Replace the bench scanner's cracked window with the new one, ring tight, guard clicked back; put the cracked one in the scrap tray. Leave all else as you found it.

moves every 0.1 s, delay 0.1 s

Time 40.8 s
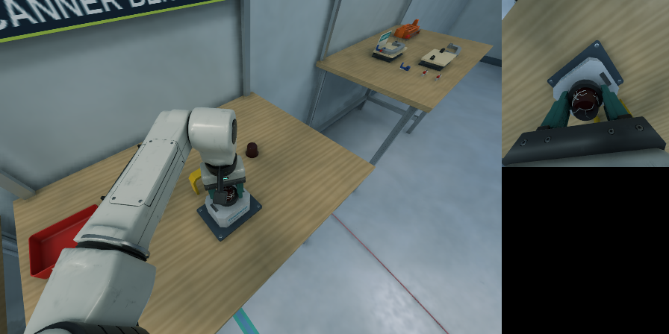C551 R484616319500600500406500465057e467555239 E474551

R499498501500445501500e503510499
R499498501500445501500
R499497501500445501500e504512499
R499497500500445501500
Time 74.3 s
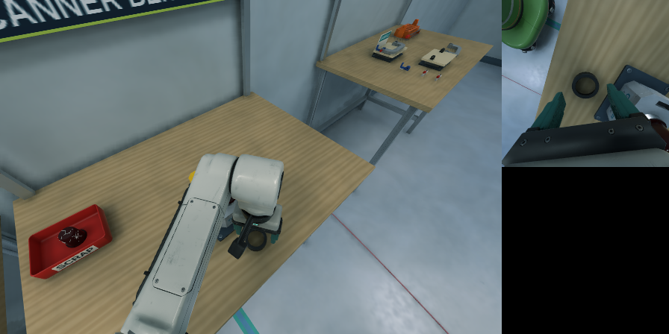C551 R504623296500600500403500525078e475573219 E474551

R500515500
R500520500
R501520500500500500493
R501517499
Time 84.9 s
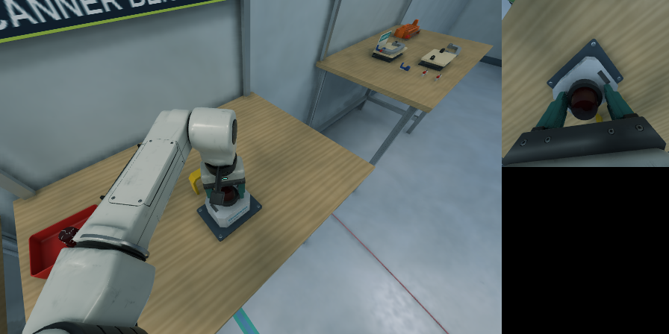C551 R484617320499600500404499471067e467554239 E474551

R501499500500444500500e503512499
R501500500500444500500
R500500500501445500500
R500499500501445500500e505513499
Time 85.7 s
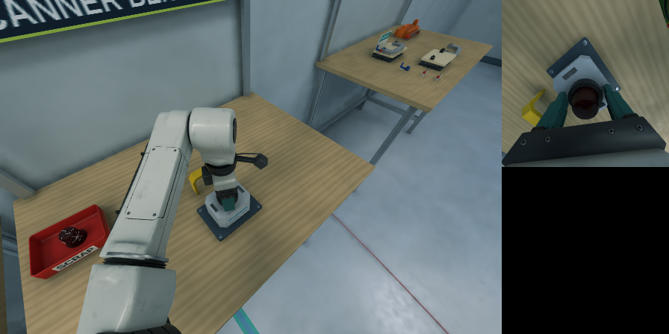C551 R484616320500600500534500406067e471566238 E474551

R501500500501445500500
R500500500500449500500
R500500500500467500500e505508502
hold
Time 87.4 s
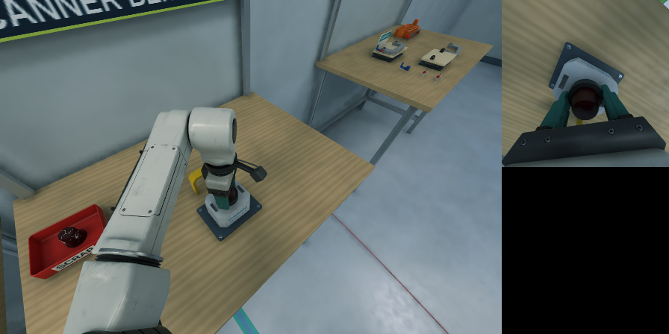C551 R484616320500600500473500404059e470563238 E474551

R500499500500555501500
R500499500500555501500e495484501
R500500500499555501500
R499500500499555501500
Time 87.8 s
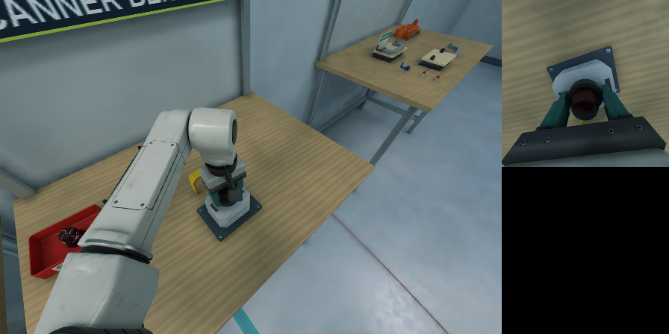C551 R484617320500600501412500453059e468557238 E474551

R499500500500554501500e497488502
R499500500500554501500
R499500500499555501500
R499500500500555501500e497487502
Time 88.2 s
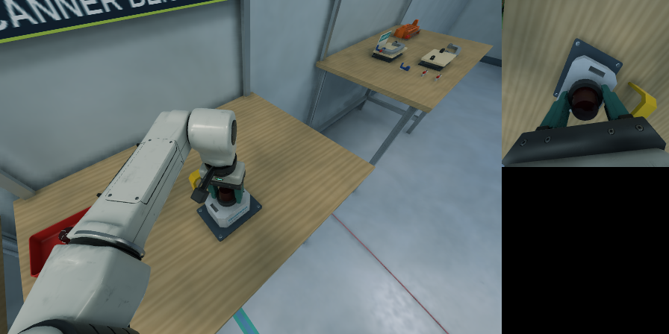C551 R484617320500600501405500531059e467552239 E474551

R499500500500555501500
R499500500500555501500
R499500500500555501500
R499500500500555501500e498490501
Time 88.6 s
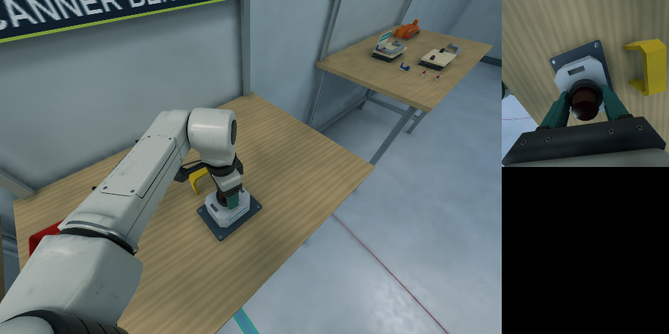C551 R484617320500600500456500590059e466548240 E474551

R499500500500555501500
R499500500500555501500
R499500500500555501500e499491502
R499500500500555501500
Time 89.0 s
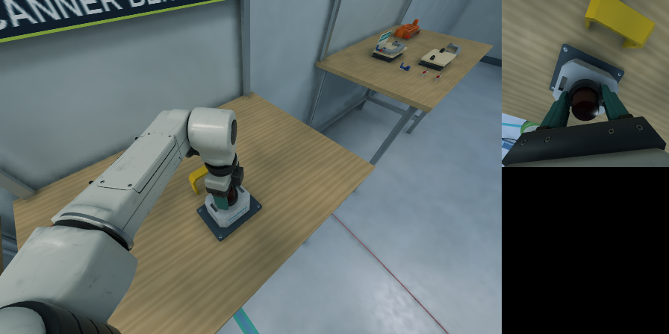C551 R484617320500600500535500594059e465544240 E474551

R499500500500555501500
R499500500500555501500e499493501
R499500500500551501500
R499500500500532501500
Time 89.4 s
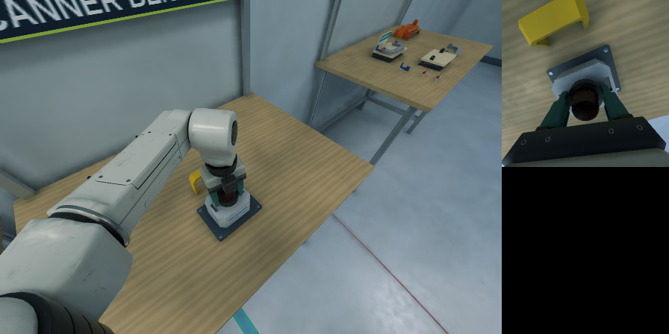C551 R484617320500600500591500540059e465542241 E474551

R499500500500512500500
hold
R499500500500500501500
hold
hold
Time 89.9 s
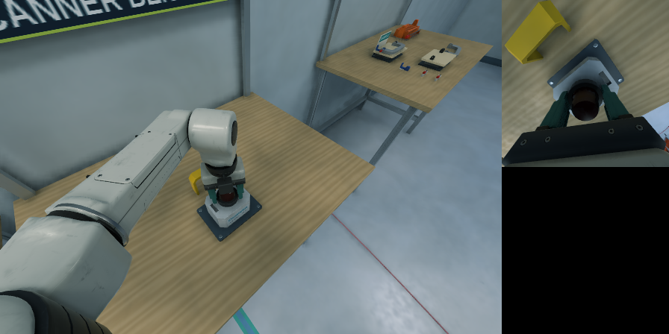C551 R484617320500600500598500522059e465541241 E474551

R499500500500499501514
R499500500500499501508
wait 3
R500500500500500500500
R501499500500488500500
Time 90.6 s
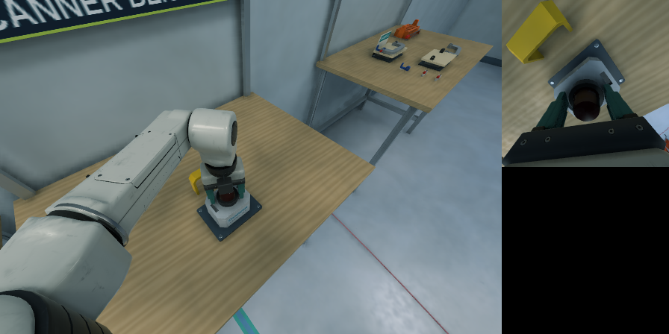C551 R484617320500600500597500522067e465541241 E474551

R501499500500466500500e500501500
R500500500500451500500
R500500500500446500500
R500500500501445500500e501506499
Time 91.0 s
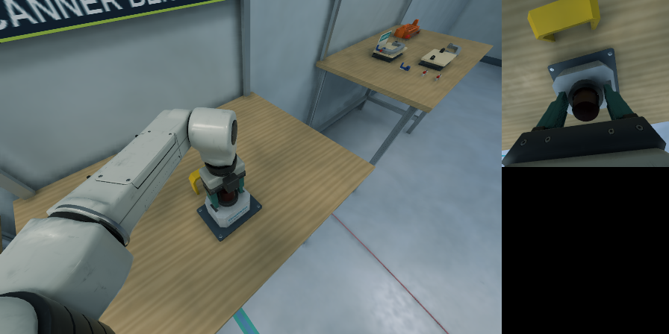C551 R484617320500600500574500567067e465542241 E474551

R500499500501445500500
R500499499500445500500
R501500499500445500500e501506499
R501500500500446500500
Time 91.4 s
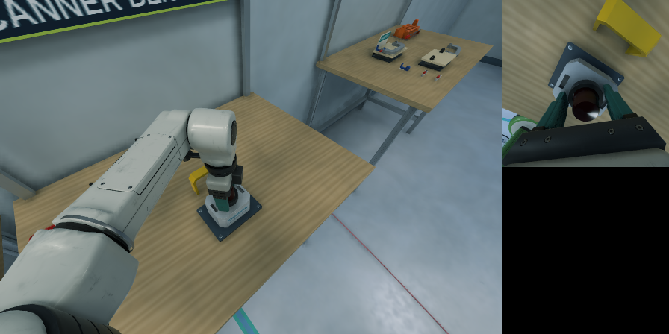C551 R484617320500600500502500600067e465545240 E474551

R500499500500446500500
R500500500500445500500e501507499
R500500500500445500500
R500499500500445500500
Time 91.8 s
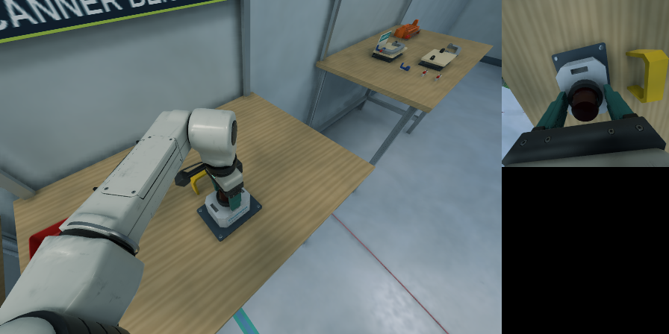C551 R484617320500600500430500571067e466548240 E474551

R500499500500445500500
R501500500500445500500e502509499
R500500500500445500500
R500500500500446500500
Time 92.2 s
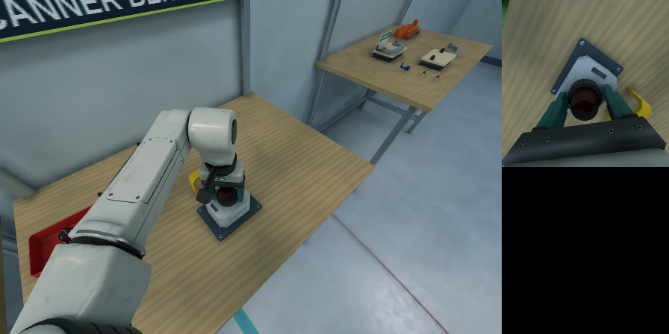C551 R484617320500600500400500498067e467552239 E474551

R500499500501446500500e503511498
R500500500501445501500
R500499500500445500500
R501500500500445500500e504511500
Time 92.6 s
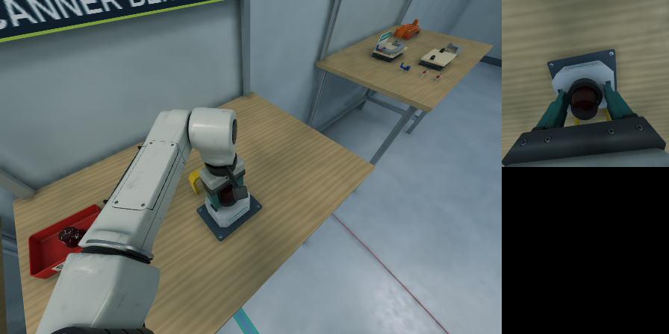C551 R484616320499600501432500427067e468557238 E474551

R500500500500445500500
R500500500500445500500
R500500499501445500500e506515499
R501499500501446500500
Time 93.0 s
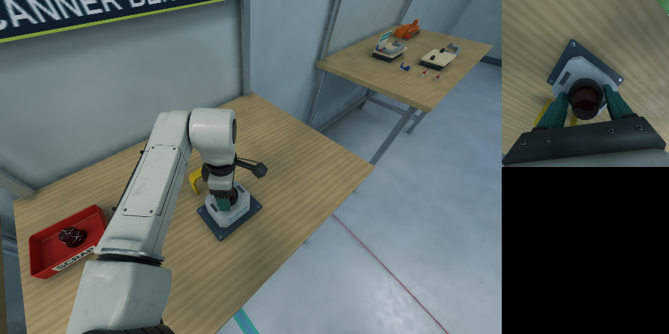C551 R484617320500600500506500400067e470563238 E474551

R500499500500446500500
R500500500500445500484e507515501
R500500500500445500500
R500499500501457500500
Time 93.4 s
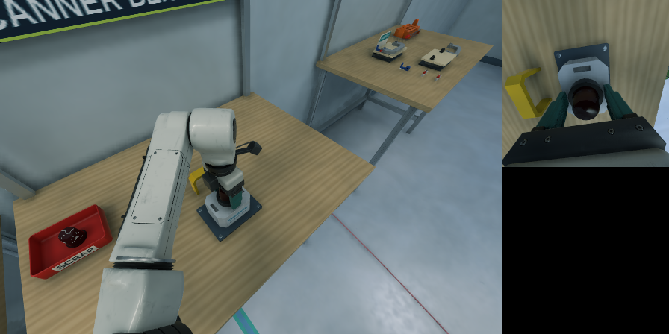C551 R484616320500600500576500435066e473570238 E474551

R501500500500479500500
R500500500500494501490
hold
R500500500500504500500
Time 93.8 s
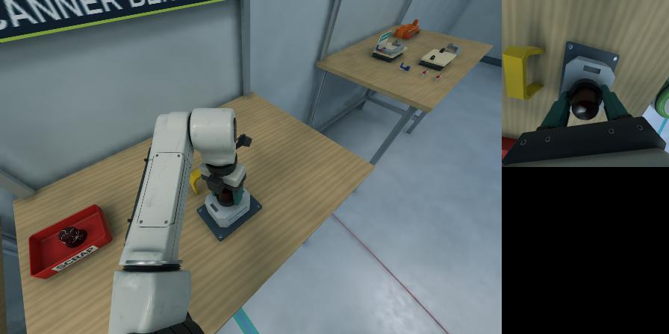C551 R484616320500600500591500459057e475573239 E474551

R500500500500523500500e494490498
R500500500500543500500
R500500500500553500500e491482498
R500500500500555500500
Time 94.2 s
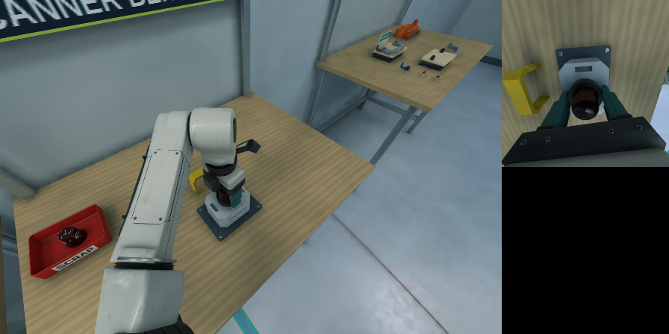C551 R484616320500600500567500426057e473570239 E474551

R500500500500555500500
R500500500500554500500e493484500
R500500500500554500500
R500500500500555500500
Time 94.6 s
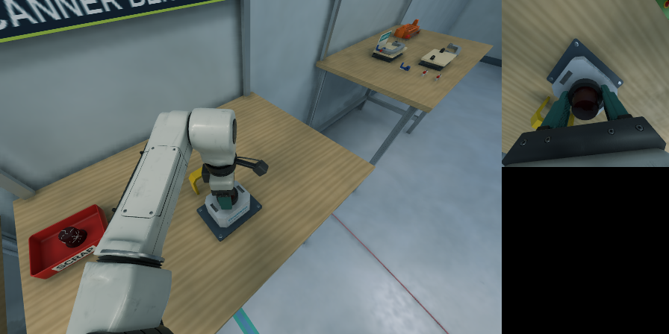C551 R484616320500600500493500400057e470563238 E474551

R500500500500555501500e495485501
R500500500500555501500
R500500500499555500500
R500500500499555501500e496486503
